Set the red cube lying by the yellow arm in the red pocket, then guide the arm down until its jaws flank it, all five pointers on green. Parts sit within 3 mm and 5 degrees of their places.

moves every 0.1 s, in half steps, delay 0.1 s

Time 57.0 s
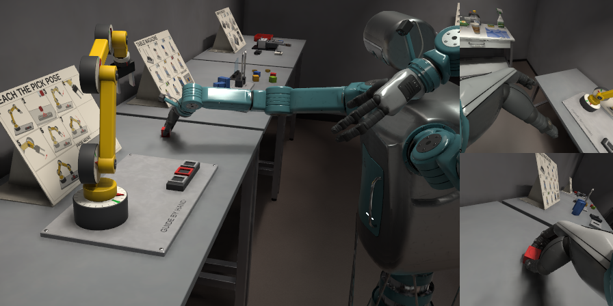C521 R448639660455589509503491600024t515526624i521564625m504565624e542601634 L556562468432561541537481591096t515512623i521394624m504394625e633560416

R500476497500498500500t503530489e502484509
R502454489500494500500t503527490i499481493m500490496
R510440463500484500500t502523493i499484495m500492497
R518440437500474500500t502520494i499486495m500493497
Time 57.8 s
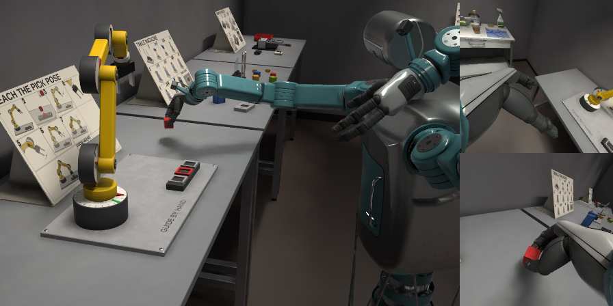C521 R453624641454589497475491597025t516524624i521564625m504564625e548600644 L556562468432561541537481591096t515512623i521394624m504394625e633560416

R522492422499462498500t502521494i500486495
R520492423499462498500t502523494i500485495m500493498
R520492426497462500500t502523493i499485495
R519492428498462501500m501493497
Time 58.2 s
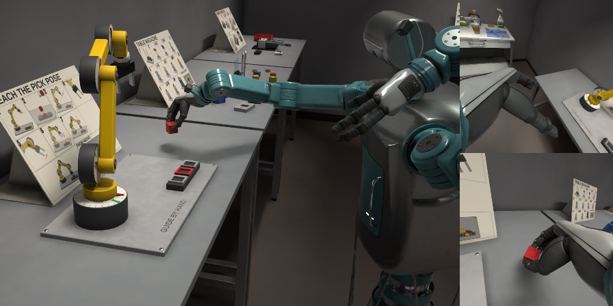C521 R457623624457589484450491586025t515525624i522564625m504564625e551600648 L556562468432561541537481591096t515512623i521394624m504394625e633560416

R519492428500462500500e506498508
R518492427499462498500e505496506
R518490427499462498500e501498502
R520490426500462500500e499500498
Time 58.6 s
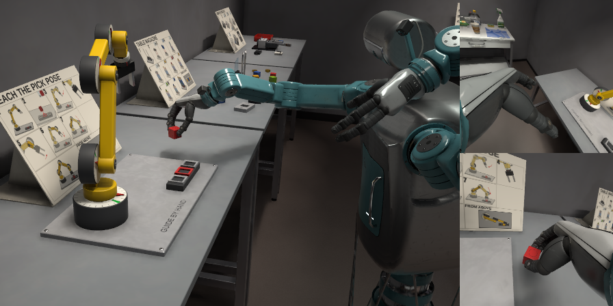C521 R462621609463589473428491569024t515525624i521564625m505564625e552601650 L556562468432561541537481591096t515512623i521394624m504394625e633560416

R520490423500462500500e496500495
R520492423500462500500e493500490
R519490418499462498500e489500486
R522490412499462498500e486500481
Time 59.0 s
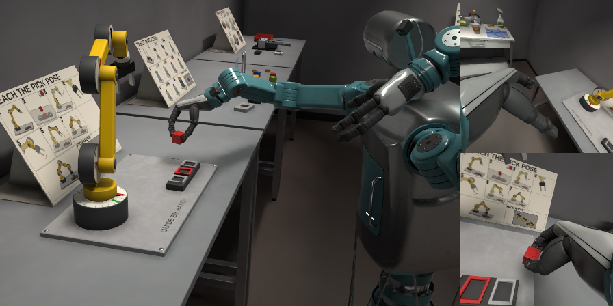C521 R466619592472589464412491547024t515525624i521564625m505564625e551601649 L556562468432561541537481591096t515512623i521394624m504394625e633560416

R524496405498464501500e482500476
R525506407500466500500
R520522423500476500500
R514536445499486498500
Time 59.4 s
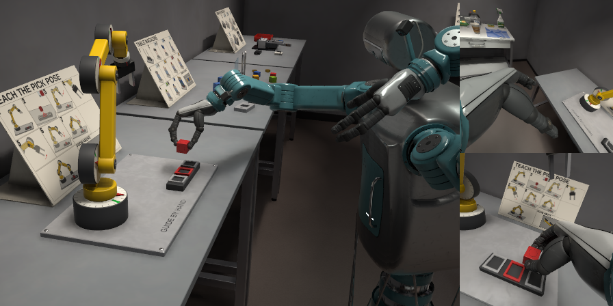C521 R471619572482589458403491523024t516525624i521564625m505564625e547601644 L556562468432561541537481591096t515512623i521394624m504394625e633560416

R509540471
R504532489
R500522497498500501500
R499512498
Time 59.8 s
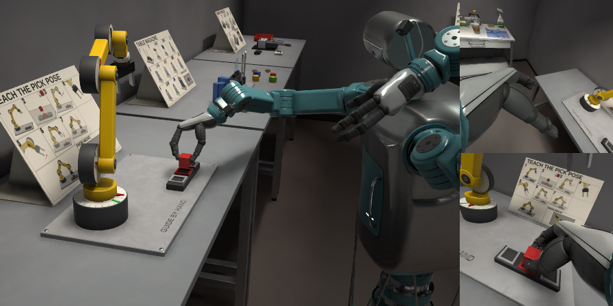C521 R473627567484589457402492519024t515525624i521564625m505564625e546605641 L556562468432561541537481591096t515512623i521394624m504394625e633560416

hold
hold
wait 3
R500500503
hold
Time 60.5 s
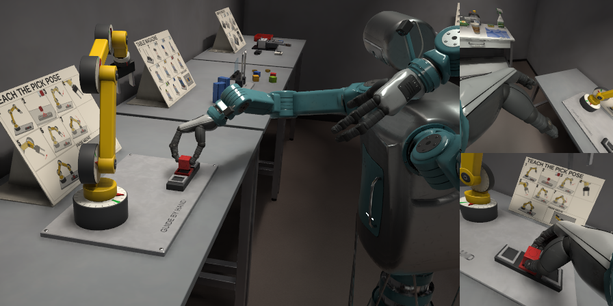C521 R473627567484589457402492519024t516525624i521564625m505564625e547606641 L556562468432561541537481591096t515512623i521394624m504394625e633560416

hold
hold
R500506503
R496514505497502500500
R496516505
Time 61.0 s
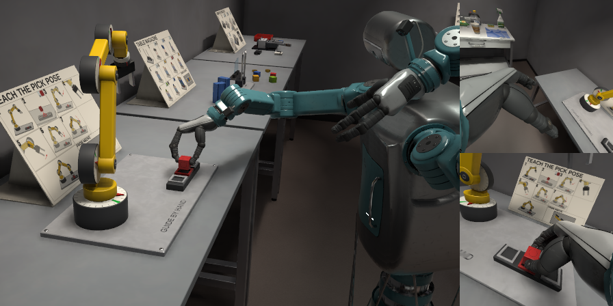C521 R473628567484589457402492520024t515525624i521564625m505564625e547606641 L556562468432561541537481591096t515512623i521394624m504394625e633560416

R498514501
R500512500
R500510500
hold
